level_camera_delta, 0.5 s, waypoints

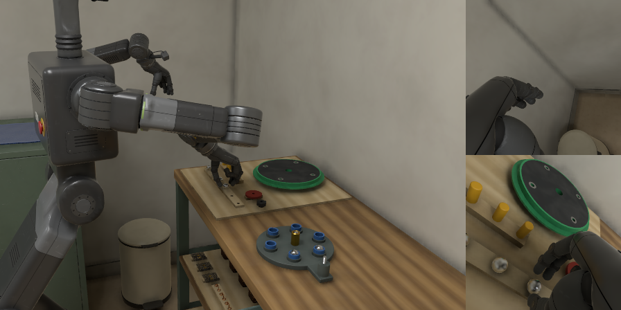R -6 627 1438, 5 100 2, 93 -5 37, 25, tips 15 27 124, 24 67 126, 7 67 125, -10 40 66, -21 39 60. L -263 444 1844, 0 100 0, -49 0 -87, 96, tips 15 12 123, 21 -106 124, 4 -106 125, -13 -107 122, -28 -104 102. Base. Camera 668, 1 35 94, 100 -3 0

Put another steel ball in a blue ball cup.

R500512499500500500477t500507499i500493499m500495499r500500499l499500499 L500500500 B500500500
